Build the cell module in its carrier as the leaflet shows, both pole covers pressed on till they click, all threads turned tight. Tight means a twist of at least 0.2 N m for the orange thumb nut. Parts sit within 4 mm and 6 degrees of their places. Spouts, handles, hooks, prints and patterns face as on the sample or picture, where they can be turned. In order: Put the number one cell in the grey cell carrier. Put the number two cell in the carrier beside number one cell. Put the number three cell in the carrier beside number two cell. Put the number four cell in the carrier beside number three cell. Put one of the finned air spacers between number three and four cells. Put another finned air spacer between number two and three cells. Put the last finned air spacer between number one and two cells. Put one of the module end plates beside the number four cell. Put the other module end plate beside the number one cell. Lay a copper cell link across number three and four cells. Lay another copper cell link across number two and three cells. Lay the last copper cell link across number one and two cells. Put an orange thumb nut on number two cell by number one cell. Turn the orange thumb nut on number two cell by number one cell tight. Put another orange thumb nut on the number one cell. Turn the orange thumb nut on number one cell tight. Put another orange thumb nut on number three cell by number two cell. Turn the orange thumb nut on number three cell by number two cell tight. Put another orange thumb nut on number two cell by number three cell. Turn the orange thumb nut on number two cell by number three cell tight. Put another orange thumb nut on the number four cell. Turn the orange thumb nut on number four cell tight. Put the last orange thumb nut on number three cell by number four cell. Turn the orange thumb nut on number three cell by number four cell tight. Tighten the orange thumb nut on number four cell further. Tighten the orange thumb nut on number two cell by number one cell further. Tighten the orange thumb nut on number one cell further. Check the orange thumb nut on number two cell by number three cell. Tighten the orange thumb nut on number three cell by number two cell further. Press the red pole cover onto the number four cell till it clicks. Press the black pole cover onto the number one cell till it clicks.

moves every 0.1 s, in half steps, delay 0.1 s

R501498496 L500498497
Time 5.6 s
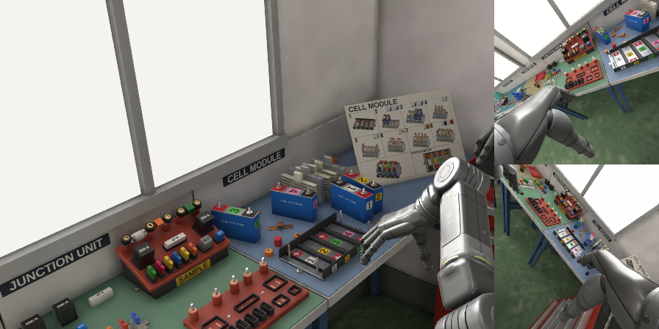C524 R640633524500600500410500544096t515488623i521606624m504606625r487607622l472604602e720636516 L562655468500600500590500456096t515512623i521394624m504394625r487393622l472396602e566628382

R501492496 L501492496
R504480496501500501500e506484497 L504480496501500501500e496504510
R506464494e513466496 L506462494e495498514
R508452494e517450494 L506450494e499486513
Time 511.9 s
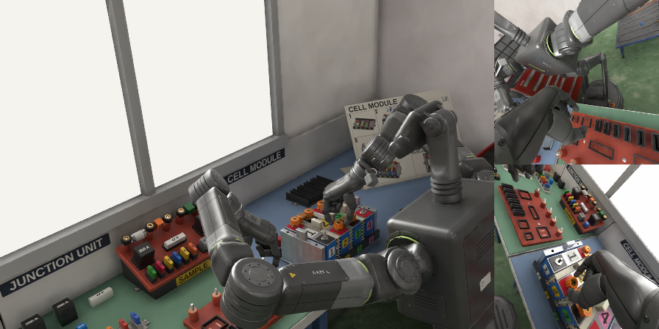C524 R547683555500600500403501523013t515527624i515566625m507543574r490540566l478539560e613634618 L494677501500600500401500511020t515478624i515429626m507457574r490460566l478461559e489644436

Rt501513497i502486496m500500499r500500499l501501499
Rt503527491i505472489m500500497r500500497l501500497
Rt504537483i507463481l501500497
Rt504537482m500500497r500500497l501500497
Rt505540481i508462480m500500497r500500497l501501497
R503498500501508501500t506541479i509460477m500500497r500500497
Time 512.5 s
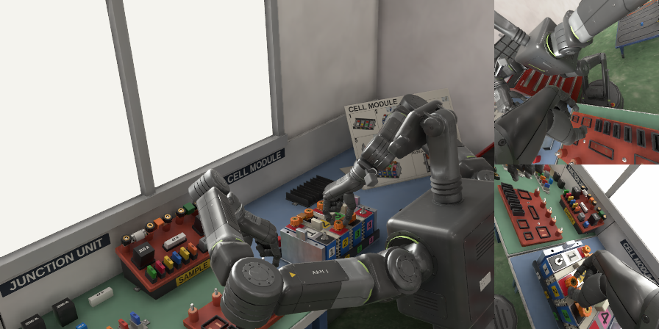C524 R547683555501600500403501523008t515530624i515563625m507543570r490540563l479539556e613634618 L494677501500600500401500511020t515478624i515429626m507457574r490460566l478461559e489644436

R501498499501524501500m500500497r500500497l500500498e488476486
R501498499500536500500m500500497r500501497l500500498
R501498499500540500500m500500497l500500498
R501498501500540500500
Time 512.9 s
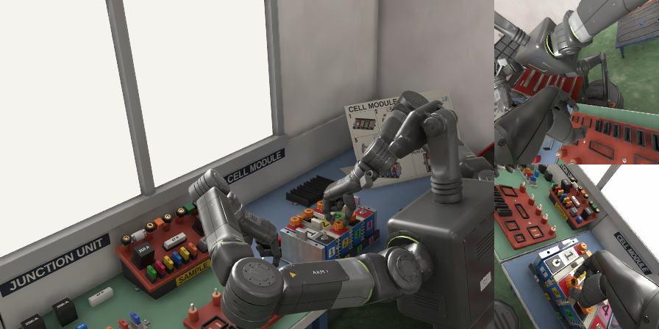C524 R547683555500600500408500539008t512530624i515563625m507544566r490540559l479540553e611631615 L494677501500600500401500511020t515478624i515429626m507457574r490460566l478461559e489644436

R503498503500540500500m500501497r500501498l500501499
R503498503500542500500
R503498503500542500500t512541478l500501499
R504498504500536500500t514541478r499501499l500501499
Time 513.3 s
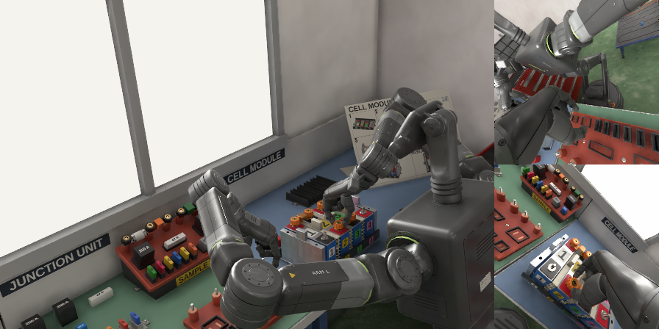C524 R547683555500600500422500563008t508530623i516562625m507545563r490541557l478541552e605626610 L494677501500600500401500511020t515478624i515429626m507457574r490460566l478461559e489644437

R504498504500526500500
R506498503501518499500
R506498503501514499500t517541478i507461478r500501499
R506498503501514499500
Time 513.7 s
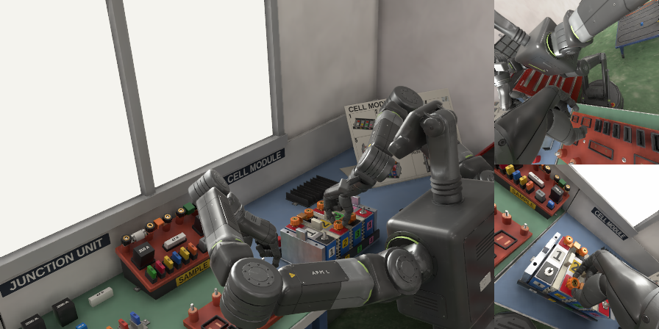C524 R547683555500600500434500575007t507531623i517562625m507545563r490542556l478542551e601624606 L494677501500600500401500511020t515478624i515429626m507457574r490460566l478461559e489644437

R506498503500514500500t518541478i507461478
R504498504500514500500e495486485
R504498504500514500500t519541478i507461478
R504498501501514499500e496480480
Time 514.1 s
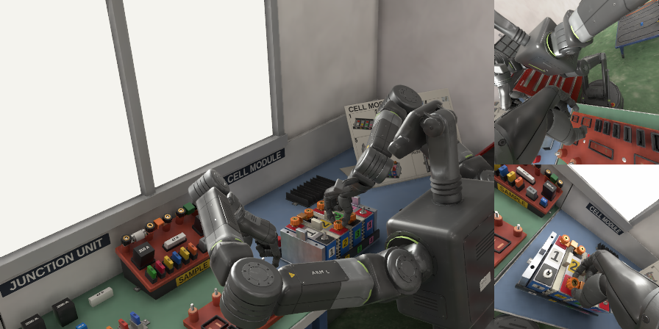C524 R547683555499600500441500581007t508531623i517562625m507545563r490543556l478542551e600622604 L494677501500600500401500511020t515478624i515429626m507457574r490460566l478461559e489644437

R504498501501516499500
R504498501499516499500t519542477e497480479
R503498500500498500500e499500499 L503498500
Rt520542477
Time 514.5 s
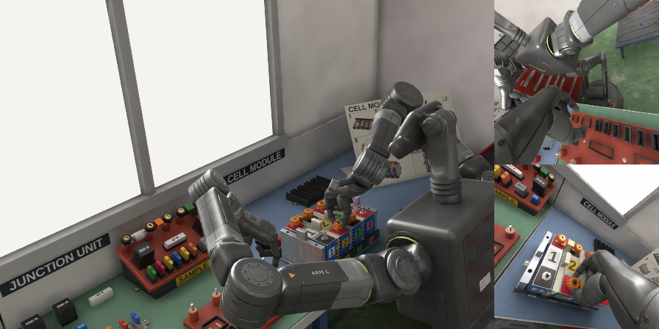C524 R547683555500600500449500586008t508531623i517562625m507545563r490543556l478542551e600619600 L494677501500600500401500511020t515478624i515429626m507457574r490460566l478461559e489644437

hold
hold
Rt520542476i508462479
Rt516536483i505467484
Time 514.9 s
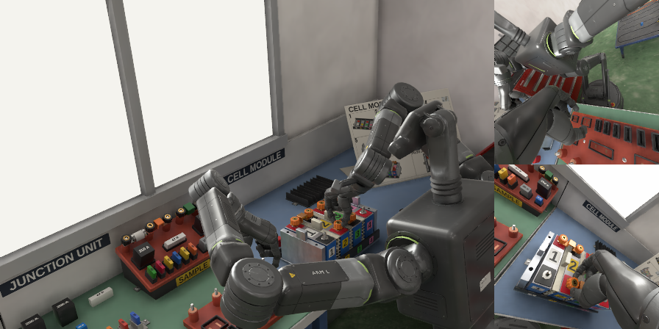C524 R547683555500600501444499583008t510531623i517563625m507545563r490543556l478542551e600620601 L494677501500600500401500511020t515478624i515429626m507457574r490460566l478461559e489644437

Rt507514496i501487496
Rt499500500i500501500
Rt500499500i500501500
Rt501499500i500502500
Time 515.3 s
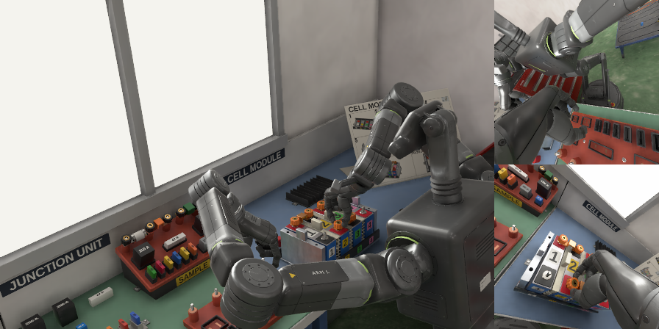C524 R547683555500600500445499583011t508529624i516564625m507545563r490543556l478542551e600620601 L494677501500600500401500511020t515478624i515429626m507457574r490460566l478461559e489644437

Rt501499500i500502500
Rt502495500i500505500m500500501r500500501l500500501
Rt504492500i499507500m500499505r500500503l500499504
Rt505495500i499505500m500498507r500497505l500499503
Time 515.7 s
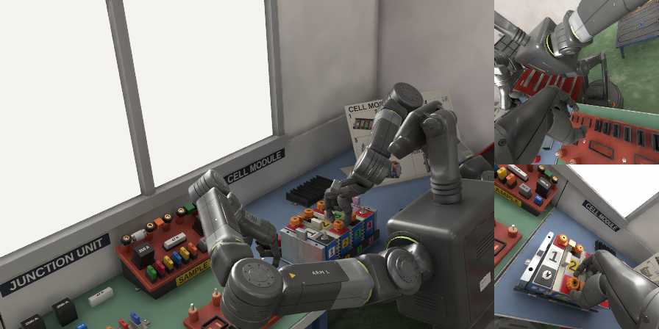C524 R547683555500600501445499584016t510525624i516568625m507544564r490542556l478542551e600620601 L494677501500600500401500511020t515478624i515429626m507457574r490460566l478461559e489644437

Rt504499500i499501500m500499507r500498506l501498505
Rt502501501m499500506r500499503l500500503
Rr500500502l500500503
Rr500500502
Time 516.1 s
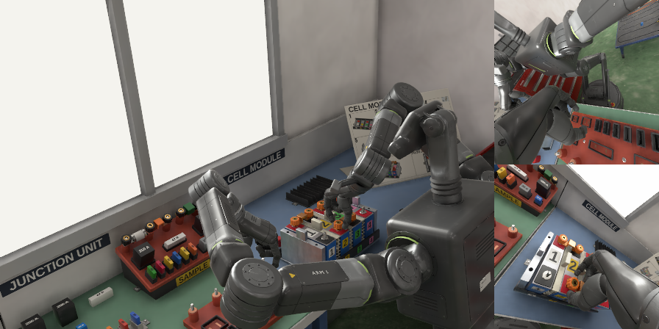C524 R547683555500600501445499584020t514522624i515571625m506543572r490540562l478540557e600620601 L494677501500600500401500511020t515478624i515429626m507457574r490460566l478461559e489644437

Rm500501501
R503496500r500500502l501500501
R504480501r500500502
R506460503500498500500m500500501r500500502
R513454509500486500500l500499501
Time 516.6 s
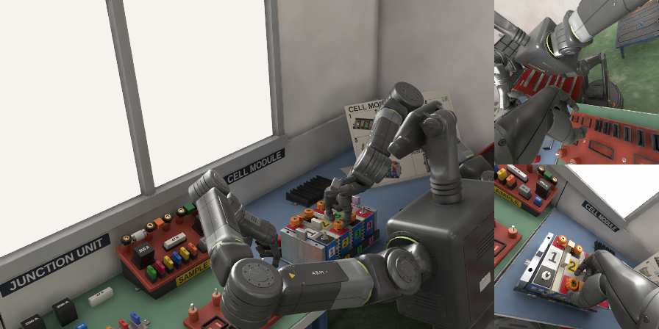C524 R547681555500600500445499584020t514522625i515571625m506544574r490540565l479540558e600619601 L494677501500600500401500511020t515478624i515429626m507457574r490460566l478461559e489644437

R521464516500474500500
R527480524500466500500
R528492525499464501500
R527500524500464500500
